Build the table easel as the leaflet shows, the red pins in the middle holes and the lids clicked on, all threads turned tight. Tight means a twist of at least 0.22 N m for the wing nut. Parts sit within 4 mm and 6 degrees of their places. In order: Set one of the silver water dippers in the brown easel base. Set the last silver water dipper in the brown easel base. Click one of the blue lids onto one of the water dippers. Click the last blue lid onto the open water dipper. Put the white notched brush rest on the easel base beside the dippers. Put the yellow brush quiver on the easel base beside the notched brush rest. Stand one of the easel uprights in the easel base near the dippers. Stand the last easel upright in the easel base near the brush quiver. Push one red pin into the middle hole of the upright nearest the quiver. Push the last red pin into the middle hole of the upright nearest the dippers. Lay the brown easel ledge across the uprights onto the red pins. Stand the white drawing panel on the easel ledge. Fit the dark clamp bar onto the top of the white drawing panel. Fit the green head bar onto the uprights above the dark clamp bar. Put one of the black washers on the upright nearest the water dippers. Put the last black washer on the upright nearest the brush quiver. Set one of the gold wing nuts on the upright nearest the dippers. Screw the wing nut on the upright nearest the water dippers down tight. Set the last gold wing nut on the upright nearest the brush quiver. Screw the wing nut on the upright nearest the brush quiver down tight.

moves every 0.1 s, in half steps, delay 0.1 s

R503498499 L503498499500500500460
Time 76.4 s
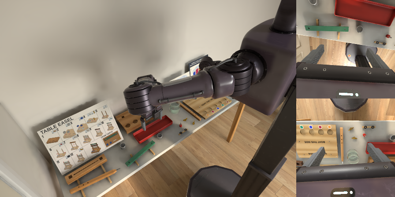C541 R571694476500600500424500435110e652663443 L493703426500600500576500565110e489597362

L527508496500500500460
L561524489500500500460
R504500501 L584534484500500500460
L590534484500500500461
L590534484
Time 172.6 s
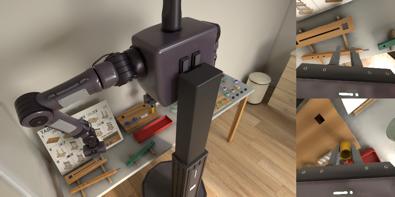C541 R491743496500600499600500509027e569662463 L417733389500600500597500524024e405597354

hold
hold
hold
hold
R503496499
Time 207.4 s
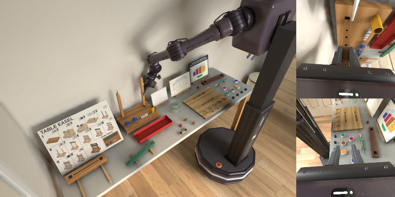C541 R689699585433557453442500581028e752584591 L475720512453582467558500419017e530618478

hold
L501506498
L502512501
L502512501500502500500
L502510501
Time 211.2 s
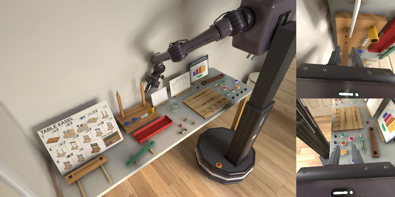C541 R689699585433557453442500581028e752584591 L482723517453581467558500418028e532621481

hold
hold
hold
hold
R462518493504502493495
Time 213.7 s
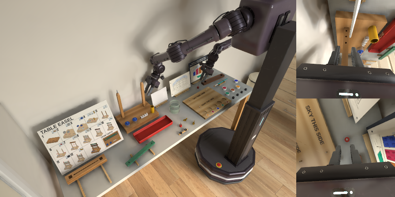C541 R596741573468594487464500593023e690646595 L481724517453582466558500418028e532621481

hold
R504498501
hold
hold
hold
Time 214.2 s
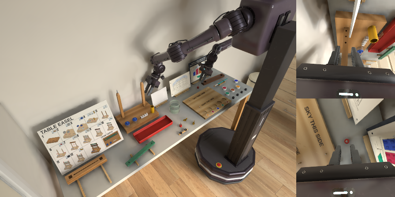C541 R595741573468594487464500593023e687647594 L482724517453581466558500418028e532621481

R496520501502502501500
R489540501
R488544498
R491538497
R493528496
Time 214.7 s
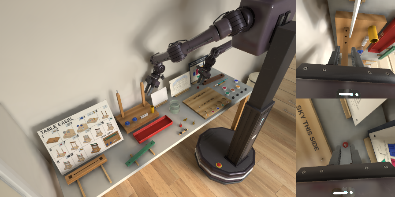C541 R592749573468594488465500594023e683648592 L482724517453582466558500418028e532621481

R495520496500500500500
R499510497
R503502499
hold
hold
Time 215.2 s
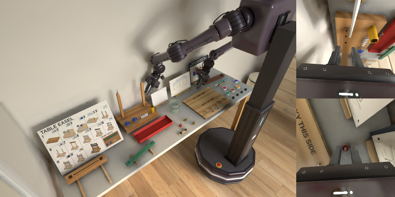C541 R591753573468594488465500594023e679649589 L482724517453581466558500418028e532621481

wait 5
R504498501500500500477
hold
hold
hold
hold
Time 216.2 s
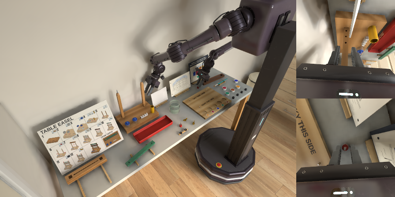C541 R591753573468594488465500594014e679649589 L482724517453581466558500418028e532621481

hold
hold
hold
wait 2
R503474497 L539498480507488498500
R506452494497504501500 L574500458513478498500
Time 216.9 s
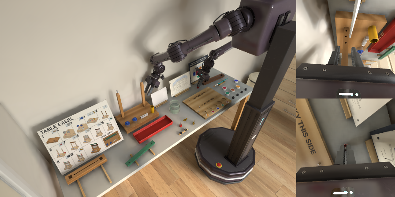C541 R591753573468594488465500594005e679649589 L482724517453582466559500419028e532621481

R512452483490516499500 L584498446515474499500
R520460473482526496500 L586498447515472499500
R524468468480528495500 L585500449516472497500
R524476468480530497500 L583500450514472496500
R524478468480530495500 L583500450513472498500e503480461
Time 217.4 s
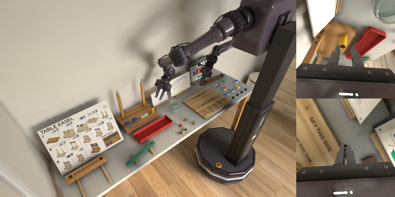C541 R596741566467593482487515598005e690650590 L507724501465588468579510440028e533618462

R522478467479530495500 L583502450511472498500
R522476467479530495500 L583500450512472496500
R524476466479530493500 L583500450512472496500
R524476466479530493500 L583500448511472498500
R522480467481528493500 L583500450510472497500
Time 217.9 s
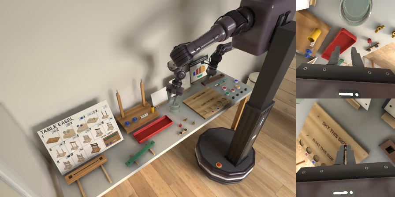C541 R601735557466590473517534592005e698652586 L530725487475592471592514465028e535611451

R515488482489516496500 L585500451510470497500
L580500453508472496500
L548500472505484498500
R500498500500500500500 L515498493
L503498499
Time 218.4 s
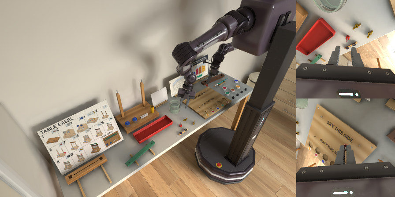C541 R603733554466589471524538589005e700652585 L545725478482594472598513483028e536606446

hold
R503500499500500500500 B500501500
B500507500
B501519500
B502531501
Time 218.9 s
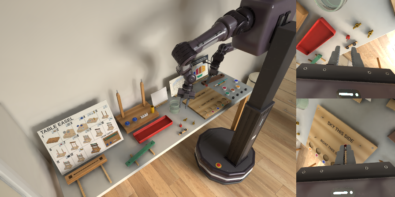C541 R601733553465589470524539589005e697652583 L543724477482594472598514483028e533606444

L494504494501500498500 B502541501
B503546501
B503547501
R504498501 B502543501
B502536501
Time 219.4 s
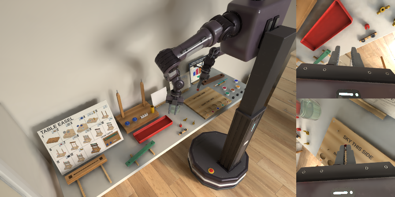C541 R580733540466590471524538589005e680652573 L523725463483595472598512484028e516606433

B502525501
B501512500
L505496504
hold
hold
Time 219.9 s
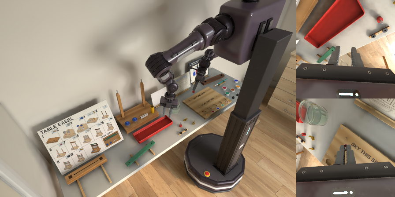C541 R573733536466589471524538589005e671652567 L516725459483595472598513484028e506606427

hold
hold
hold
hold
hold
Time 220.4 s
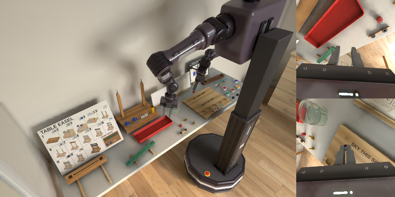C541 R573733535466589471524538589005e670652567 L515725459483595472598513484028e507606427

hold
R500498500498502499500 L506498506503500499500
R483498494492512499500 L517502531515504494500
R468498489486524497500 L529506557525506488500
R464500488484528497500 L537506570531508485500
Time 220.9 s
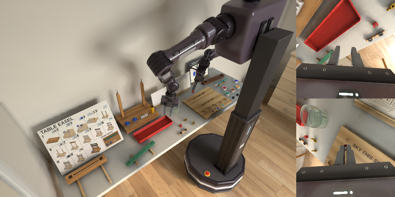C541 R569733535464588469533543584005e668654565 L519725466487598482598509482028e507605426

R462500487484528497500 L538504574533508484500
R462498489482528496500 L540504575535508485500
R464498488480528495500 L538504574534510486500
R464498488480528495500 L538502574534510486500
R462498487483528494500 L539502572534508486500
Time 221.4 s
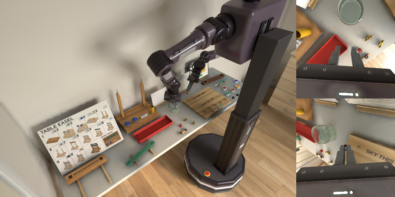C541 R558733531459584464555554563005e661657559 L529727487502599514597502476028e507605425

R463498490483526494500 L539502571534508486500
R469498491484522497500 L539502572534508486500
R477498492488516498500 L540500575534508488500
R485498495491512497500 L539500572534506488500
R489500496492510497500 L536498567534506488500
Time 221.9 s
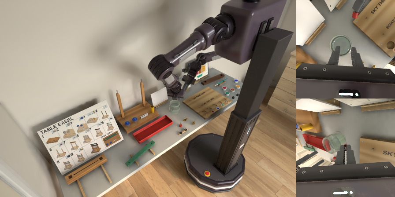C541 R550733529456581461568559544005e655658554 L539728507516588544595499469028e509612427

R489498496494508500500 L532498560529506491500
R495498496496506499500 L526498543522506493500
L517498529516504495500
L510498514
hold
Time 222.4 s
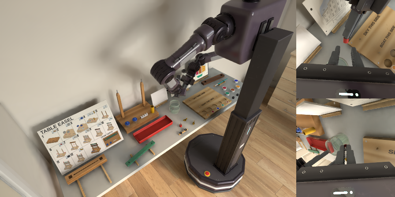C541 R548733528455580460571559539005e654659553 L544728518523578559593499465028e510618429

hold
hold
L507516515
L513534530
L515536535e508542532
L513532530
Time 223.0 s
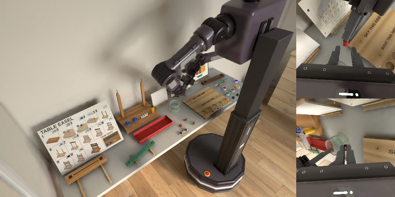C541 R548733528455580460570559539005e654659553 L546732522523578559593499465028e512625433

L509526522
L510520514
L506508506
hold
hold
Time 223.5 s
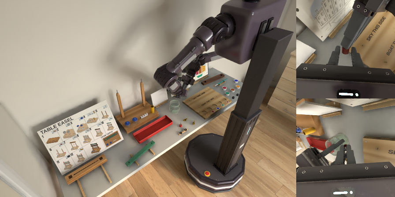C541 R548733528455580460570559539005e654658553 L548738527523578559593499465028e514629436

L502498501500500500472
hold
hold
hold
hold
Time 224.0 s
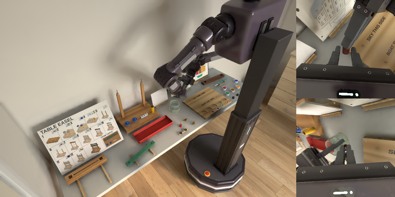C541 R548733528455580460570559539005e654658553 L548738527523578559593499465017e513629436

hold
L503500499
hold
hold
R502498501500500500515
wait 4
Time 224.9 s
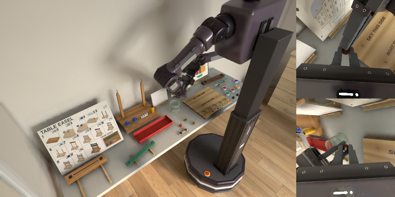C541 R548733529455580460570559539020e654658553 L548738527523578559594499465016e514629436

hold
R509490503
R517474512
R525462519
R527458520e526500509
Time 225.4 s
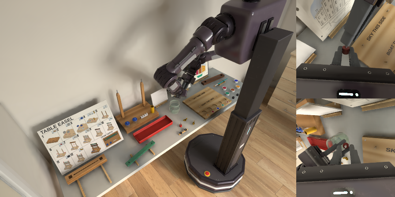C541 R550729530455580460570559539020e656658554 L548738527523578559594499465016e514629436

R520468515
R511486506
hold
hold
hold
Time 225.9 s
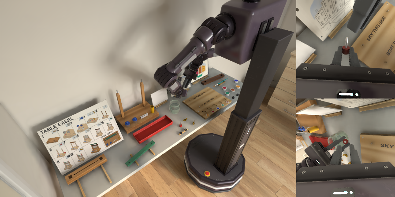C541 R553724533455580460571559539020e660658556 L548738527523578559594499465016e513630436

L489494496498486493500
L477492492496470488500
L475492487496466486500
L472492488496468486500
L472492488495468484500
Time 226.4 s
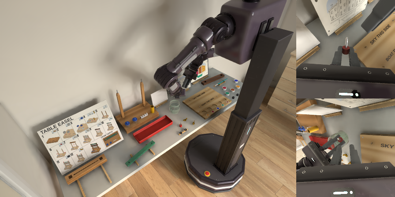C541 R553724533455580460570559539020e660658556 L542737524517577561599488488016e514627433

L474492491497468484500
R502498501 L474492489496468486500
L472490490496466486500
L474490489497466484500
L472492490499468485500
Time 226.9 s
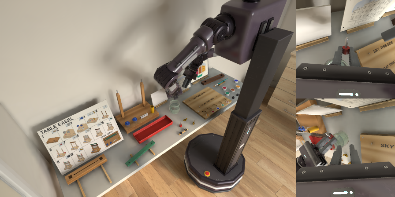C541 R553724533455580460570559539020e660658556 L534734522509578562594473520016e514624429

L472492488499468485500
L472492490499468485500
L474492489501468485500
L472490488501466485500
L474490489501466485500
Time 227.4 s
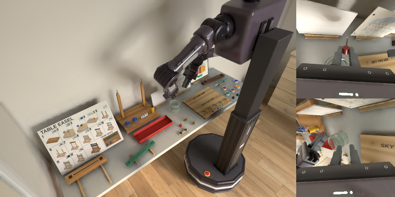C541 R553724533455580460570559539020e660658556 L525733519501577563578460548016e514621426

L474490491501468484500
L474492489503468484500
L472492490503468484500
L474492489503468484500
L472490490503468484500e494488498
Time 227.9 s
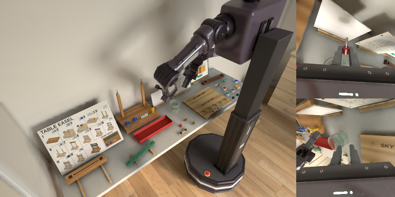C541 R553724533455580460570559539020e660658556 L518731516494576564556449566016e514619424

L474490489505468485500
L472490488505468485500
L474492489505468485500
L472492488505468485500
L472490488508468484500
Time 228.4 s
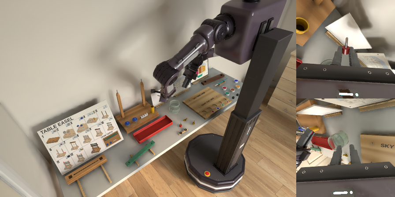C541 R553724533455580460570559539020e660658556 L509728513485575564521439576016e513616423

L472490488508468484500
L472490488507470486500
L474490489507470486500
L474490489510468484500
L472490490510468484500
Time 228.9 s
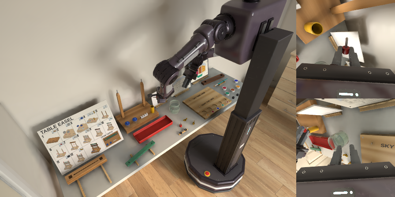C541 R553724533455580460570559539020e660658556 L501726511478573564491433574016e513614421

L472492490510470484500
L470496494510470484500
L468512506509472486500
L466532524508478490500
L465550545504486495500
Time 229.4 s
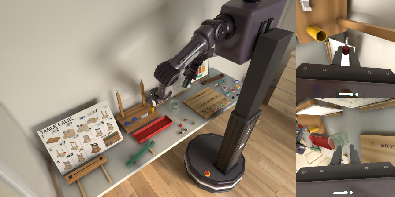C541 R553724533455580460570559539020e660658556 L492728510470571563462430561016e514615421

L472562556e517578548
L482550547500500500500e512558544
L490528528
L497510509
L502500501
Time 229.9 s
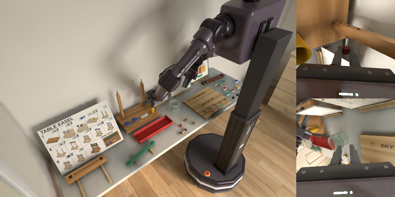C541 R553724533455580460570559539020e660658556 L485740522469571563458430558016e519632431

hold
hold
hold
hold
hold
